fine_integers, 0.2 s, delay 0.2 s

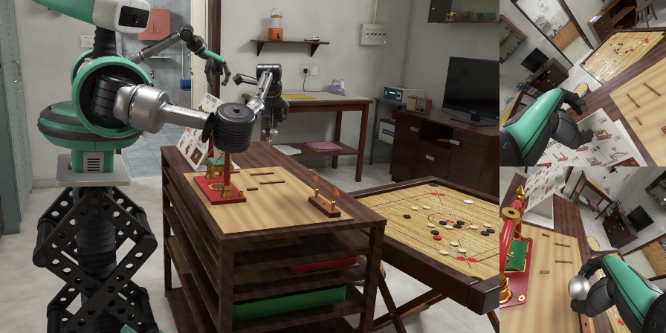R 528 -17 249, 1 -2 -100, 58 81 0, 46, tips 15 15 125, 24 76 125, 6 76 125, -10 42 56, -22 42 51. L 474 399 356, 8 -1 -100, -100 0 -8, 36, tips 15 -21 124, 24 -73 126, 7 -72 125, -10 -40 66, -21 -39 60. Base. Camera -61 -1365 563, 35 89 -29, 94 -35 3
52763,-1705,24906,9577,29720,-160,4563,1504,1513,12463,2421,7565,12533,644,7588,12518,-1011,4224,5590,-2214,4212,5094,47372,39852,35597,-21878,21829,-882,3613,1491,-2132,12422,2401,-7266,12563,656,-7226,12532,-984,-3993,6592,-2140,-3878,5959,0,0,0

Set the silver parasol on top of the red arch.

47096,3803,29773,7281,30418,-278,3095,1619,2808,12258,2359,7018,12450,632,6924,12349,-1060,4175,5656,-2178,4214,5079,47355,39842,35598,-21876,21828,-884,3598,1490,-2080,12422,2398,-7272,12561,641,-7183,12531,-988,-3984,6588,-2062,-3863,5879,10,-18,-2
